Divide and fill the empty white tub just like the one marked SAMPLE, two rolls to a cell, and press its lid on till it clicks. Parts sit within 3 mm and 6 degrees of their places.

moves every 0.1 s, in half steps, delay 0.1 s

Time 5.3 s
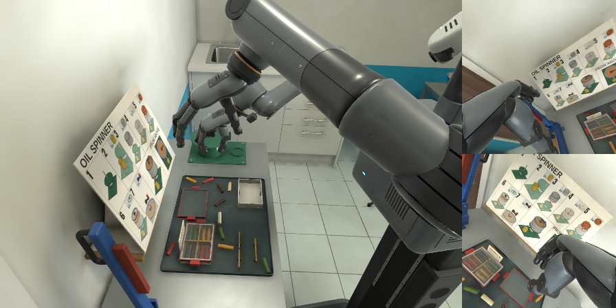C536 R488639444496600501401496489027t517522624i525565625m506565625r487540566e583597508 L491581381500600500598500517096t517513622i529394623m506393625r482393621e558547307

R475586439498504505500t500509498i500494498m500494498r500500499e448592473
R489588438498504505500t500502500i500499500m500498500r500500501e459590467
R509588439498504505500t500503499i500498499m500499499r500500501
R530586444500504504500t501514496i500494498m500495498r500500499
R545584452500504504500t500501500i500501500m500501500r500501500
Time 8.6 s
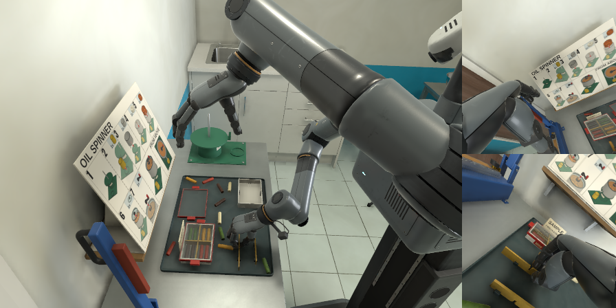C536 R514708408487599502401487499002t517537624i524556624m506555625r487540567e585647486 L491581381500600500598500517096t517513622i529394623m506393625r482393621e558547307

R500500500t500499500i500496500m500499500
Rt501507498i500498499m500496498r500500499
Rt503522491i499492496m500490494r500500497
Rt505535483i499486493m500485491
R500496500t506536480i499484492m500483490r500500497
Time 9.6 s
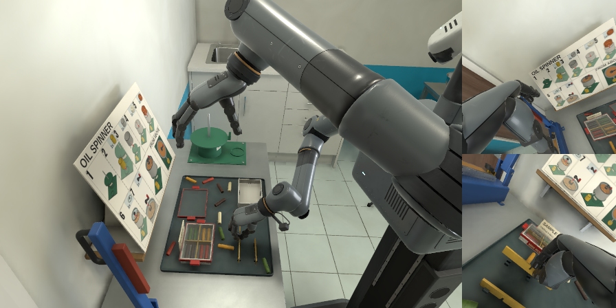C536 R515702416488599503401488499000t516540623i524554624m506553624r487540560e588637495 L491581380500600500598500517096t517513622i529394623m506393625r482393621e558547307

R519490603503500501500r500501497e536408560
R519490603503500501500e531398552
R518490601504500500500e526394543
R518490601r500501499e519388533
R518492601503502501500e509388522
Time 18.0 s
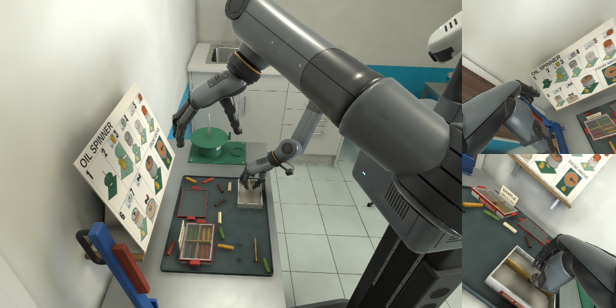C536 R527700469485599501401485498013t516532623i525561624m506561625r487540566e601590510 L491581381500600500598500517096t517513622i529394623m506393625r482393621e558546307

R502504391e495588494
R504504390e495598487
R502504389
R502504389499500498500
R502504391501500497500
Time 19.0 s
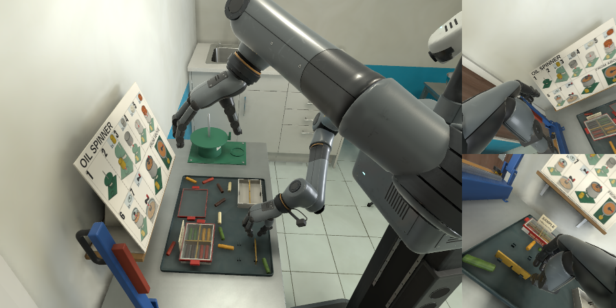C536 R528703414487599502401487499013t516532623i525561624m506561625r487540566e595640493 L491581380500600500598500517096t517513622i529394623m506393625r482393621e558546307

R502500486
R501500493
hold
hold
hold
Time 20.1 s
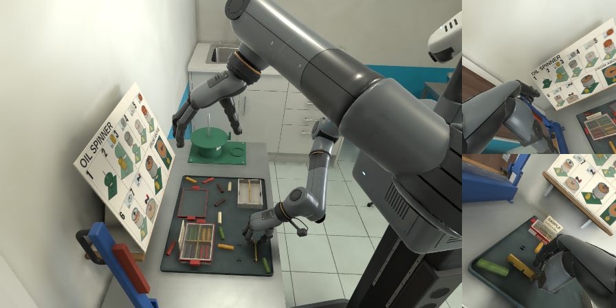C536 R528706409487599502401487499013t516532623i525561624m506561625r487540566e595645489 L491581381500600500598500517096t517513622i529394623m506393625r482393621e558546307

R500506500
R500504500
hold
hold
Rt501502501i500499501m500497500
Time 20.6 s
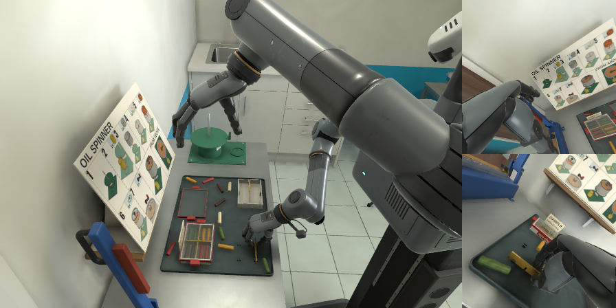C536 R528709409488599502401488499013t516532623i525561624m506561625r487540566e595645489 L491581381500600500598500517096t517513622i529394623m506393625r482393621e558546306

Rt501504501i500497501m500495500
Rt500505500i500496500m500495500
Rt500506500i499493500m500494500
Rt500506500i499494500m500494500
Rt500505500i499494500
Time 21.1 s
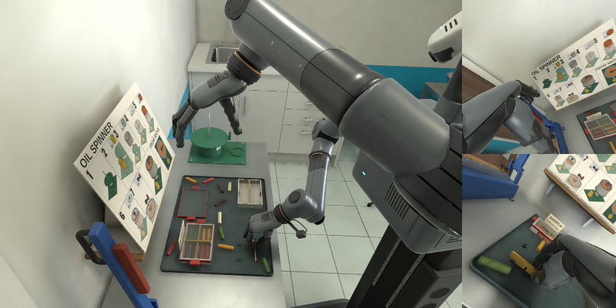C536 R528709409488599502401488499002t517537624i524556625m506555625r487540566e595645489 L491581381500600500598500517096t517513622i529394623m506393625r482393621e558546306

Rt501508497i500496498m500497498
Rt503522490i499489495m500491494r500500498
Rt505534482i499483491m500485490r500500497
Rt506536480i499482491m500483490
Ri498481491m500483490r500500497
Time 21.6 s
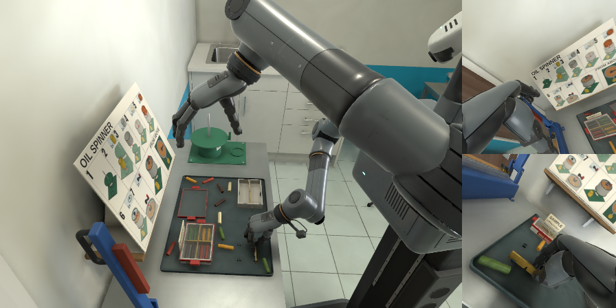C536 R528709409488599502401488499000t516540623i524553625m506553624r487540564e595645489 L491581381500600500598500517096t517513622i529394623m506393625r482393621e558546306

Rr500500497
hold
Rr500500497
hold
R498496501
R499480507503494501500r500501498
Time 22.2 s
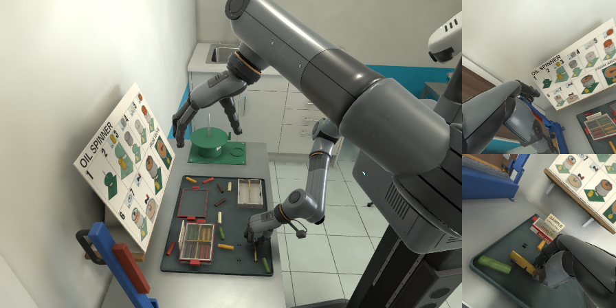C536 R528709409488599502401488499000t516540623i524553625m506553624r487541560e595645489 L491581381500600500598500517096t517513622i529394623m506393625r482393621e558546307

R497464517503484501500
R497468533500474500500e487432554
R495482547500466500500i498480490r500501499
R494490555502462499500
R496494554502462499500
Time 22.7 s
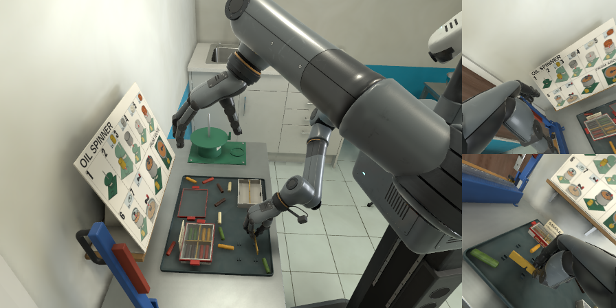C536 R527702416487599501403488481000t516540623i524553625m506553624r487542558e593632499 L491581380500600500598500517096t517513622i529394623m506393625r482393621e558546306

R494494555502462499500
R494494555501464502500
R494494555501464502500
R496496554500462500500
R493494553500462500500
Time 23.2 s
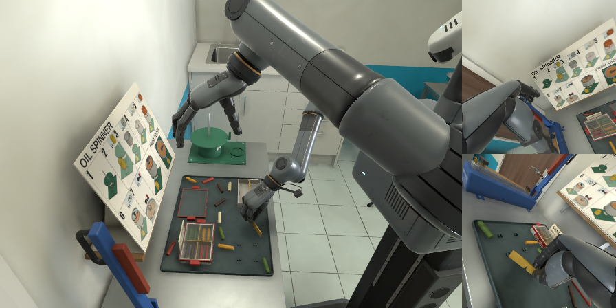C536 R526700431488599498415488448000t516540623i524553625m506553624r487542557e591608508 L491581380500600500598500517096t517513622i529394623m506393625r482393621e558546306

R493494553503462501500
R494496555503462501500
R494496555500462500500
R495494556500462500500
R494494555501462502500
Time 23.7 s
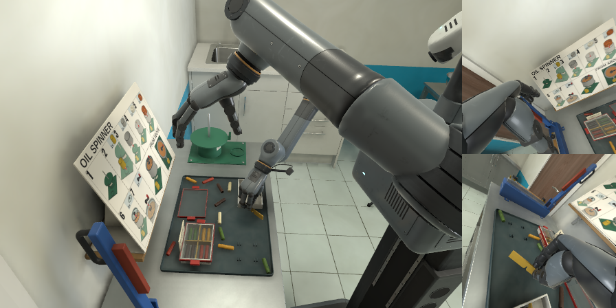C536 R524699447489599494442489419000t516540623i524553625m506553624r487542557e598600510 L491581380500600500598500517096t517513622i529394623m506393625r482393621e558546306

R494494555501462502500
R493494553501462502500
R493494553501462502500e493508499
R493494553500462500500
R494496555502462499500
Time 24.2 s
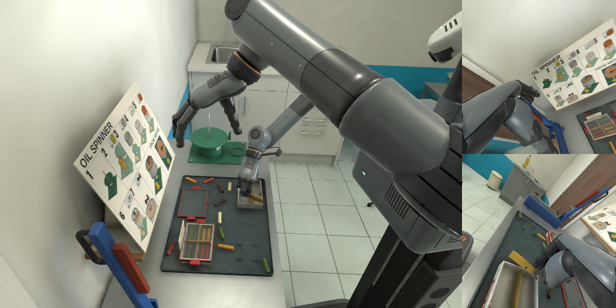C536 R522697460490599491471489405000t516540623i524553625m506553624r487542557e598601510 L491581381500600500598500517096t517513622i529394623m506393625r482393621e558546306

R495496552502464499500
R495506539500472500500
R497516524500480500500
R499514512500490500500
R501506506500496500500
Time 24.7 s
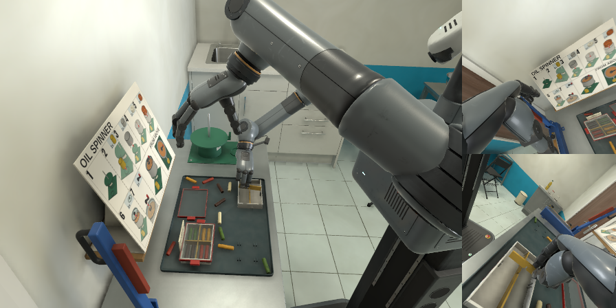C536 R521698472493599488499488401000t516540623i524553625m506553624r487542557e592605509 L491581381500600500598500517096t517513622i529394623m506393625r482393621e558547307

R501502502502498499500
hold
hold
hold
hold
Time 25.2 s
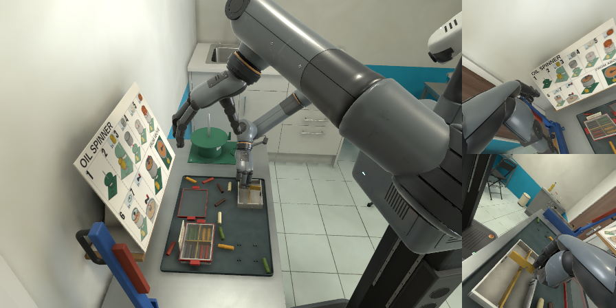C536 R521699473493599489501489401000t516540623i524553625m506553624r487542557e591606508 L491581381500600500598500517096t517513622i529394623m506393625r482393621e558547307

R501502502496498502500
R501506502493498504500
hold
hold
hold
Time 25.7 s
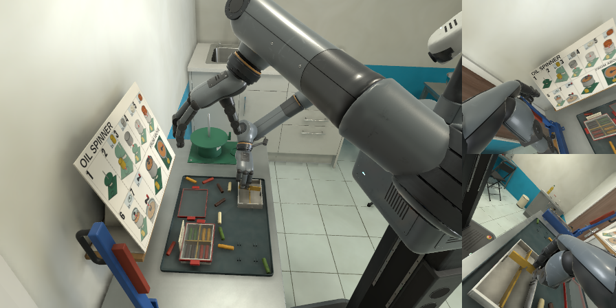C536 R521700473492599486502486401000t516540623i524553625m506553624r487542557e592608508 L491581381500600500598500517096t517513622i529394623m506393625r482393621e558547307

hold
R502502499499498498500
R502506499
R501510497501498497500
R502508499502500499500
R503502501
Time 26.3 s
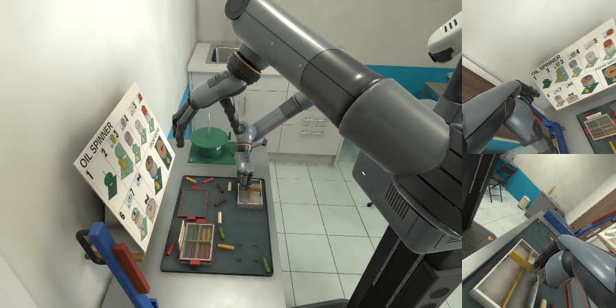C536 R521701473493599486504486401000t516540623i524553625m506553624r487542557e591609508 L491581381500600500598500517096t517513622i529394623m506393625r482393621e558547307

R504500500
R504500498
R502504499500500496500
R500506500500500491500
R498506501500500491500
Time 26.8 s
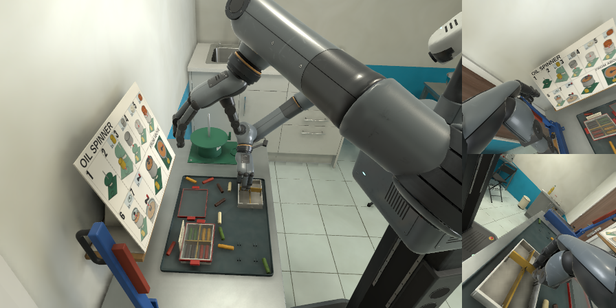C536 R522702473495599486503486401000t516540623i524553625m506553624r487542557e591609508 L492581381500600500598500517096t517513622i529394623m506393625r482393621e558547307

R500506500500500491500
R500506500
R499506498500500496500
R500506500
R500508500500500500500
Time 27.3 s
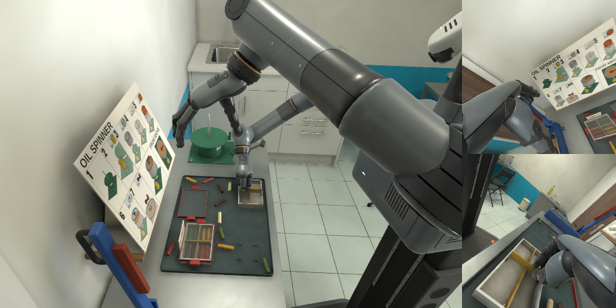C536 R522704473501599486502486401000t516540623i524553625m506553624r487542557e588612507 L491581381500600500598500517096t517513622i529394623m506393625r482393621e558547307

R500510500
R500510500
R502508499
R502508499
R500506500
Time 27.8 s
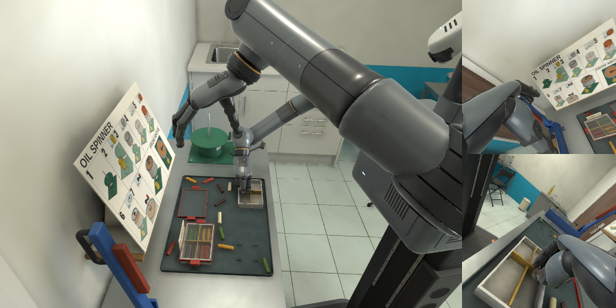C536 R522706473501599486502486401000t516540623i524553625m506553624r487542557e588614506 L491581381500600500598500517096t517513622i529394623m506393625r482393621e558547307

R500504500
R500504500
hold
R500502500
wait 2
R500500500
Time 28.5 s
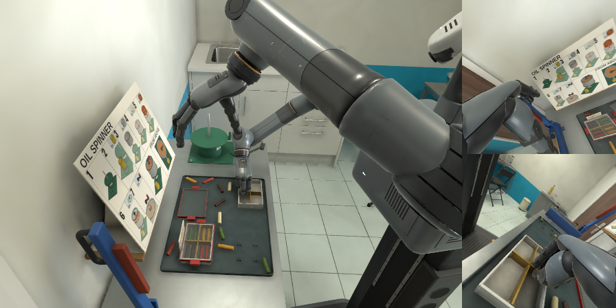C536 R522707473501599486502486401000t516540623i524553625m506553624r487542557e587615506 L491581381500600500598500517096t517513622i529394623m506393625r482393621e558547307

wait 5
Rt503520492i499488495m500490495
Rt500502500i500499500m500499500
Rt500499500i500501500m500501500
Rt500499500i500502500m500502500
Rt500499499i500502499m500502499
Rt500498499i500502499m500502499
Rt500494500i501507500m500506500r500499503
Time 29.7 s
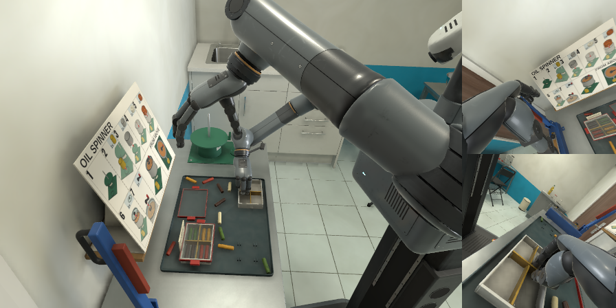C536 R522707473501599486502486401002t516537623i524556625m506556624r487542557e587615506 L491581381500600500598500517096t517513622i529394623m506393625r482393621e558547307

Rt500494500i501506500r500499505
Rt500496500i500504500r500499505
Rt500499500r500499506
R500496500r500499505
R500490500
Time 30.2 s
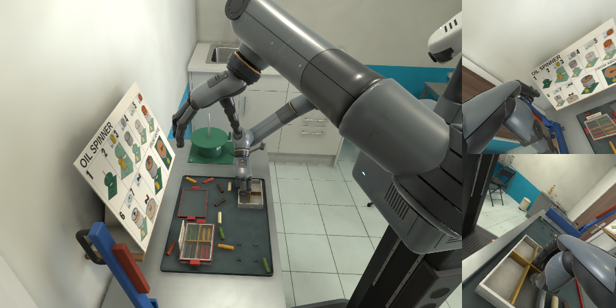C536 R522707473501599486502486401013t516532623i525562624m506561625r487540564e587615506 L491581381500600500598500517096t517513622i529394623m506393625r482393621e558547307

R500484500
R502478499
R502480499
hold
R500498500
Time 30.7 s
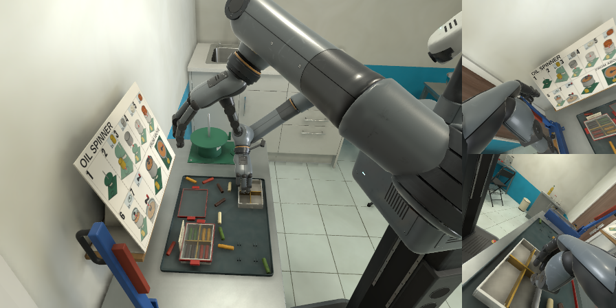C536 R522703473501599486502486401013t516532623i525562624m506561625r487540566e588611507 L491581381500600500598500517096t517513622i529394623m506393625r482393621e558547307

hold
hold
Rt500499501i500501501
Rt500491502i501511503m500495496
Rt500476503i502526503m500483478
Rt500463499i503536499m500482462
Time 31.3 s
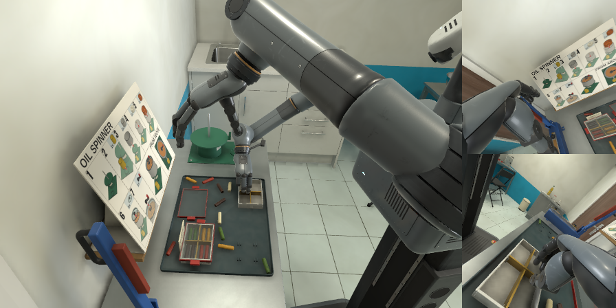C536 R522703473501599486502486401025t516522626i526574628m506554617r487540566e588611507 L491581381500600500598500517096t517513622i529394623m506393625r482393621e558547307

Rt501465496i503531496m500492461
Rm500498476
Ri501508498m500499490
Rt500496499m500500495
hold
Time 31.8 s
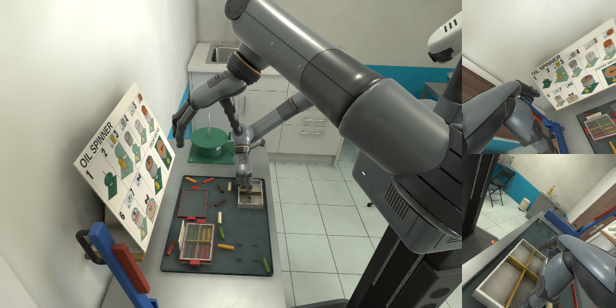C536 R522703473501599486502486401069t517488622i529606624m506543578r487540566e588611507 L491581381500600500598500517096t517513622i529394623m506393625r482393621e558547307

hold
Rm500500499
R500498500t500510502i500497501
R498490501t500515502i499492501
R496484502500498500500t500517501i499489501
R482486505503494501500t500512500i499488500
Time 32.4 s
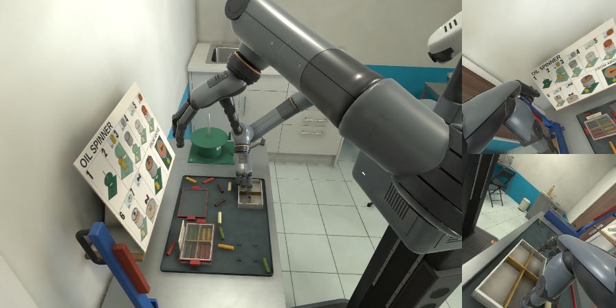C536 R522702473501599486502486401057t517498624i528599625m506544575r487540566e588611507 L491581381500600500598500517096t517513622i529394623m506393625r482393621e558547307

R464492509504490500500t500505500i499488500
R450498512506486499500t500507500i500494500
R442502514509484500500t500501500i500495500
R440504515509482500500
R440504515507482501500
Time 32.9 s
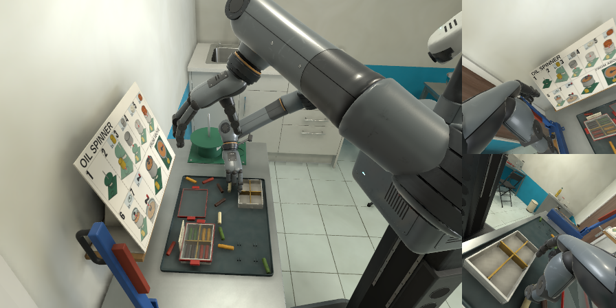C536 R510701476502600491514491401040t517508624i527586625m506544575r487540566e579614504 L491581381500600500598500517096t517513622i529394623m506393625r482393621e558547307

R445502515508484503500
R451502514508486503500
R458506510507488501500
R468510507505490502500
R482512505
